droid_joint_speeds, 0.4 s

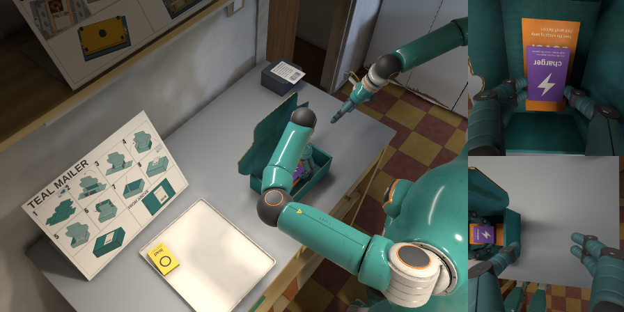R joints 131 87 -119 127 -90 48 -26, 461 -237 983, 35 18 -92, 2 -98 -18, 79, tips 0 -49 145, 12 47 147, -12 47 147. L joints 93 28 -68 84 -99 91 72, 482 -19 886, 0 -1 -100, 100 -4 0, 53, tips 0 35 145, 12 -35 146, -12 -35 146. Torso joints 456. Base. Camera 107 712 2008, 40 -45 -80, -76 -65 -1

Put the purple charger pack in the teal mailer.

[0.00, 0.00, 0.00, 0.00, 0.00, 0.00, 0.00, 0.37, 0.000, 0.000, 0.000, 0.000, 0.000, 0.000, 0.000, 0.000, 0.000, 0.00, 0.00, 0.00, 0.00, 0.00, 0.00, 0.00, 0.49, 0.000, 0.047, 0.006, 0.000, -0.038, 0.003, 0.000, -0.041, 0.003, 0.000, 0.000, 0.000, 0.000]
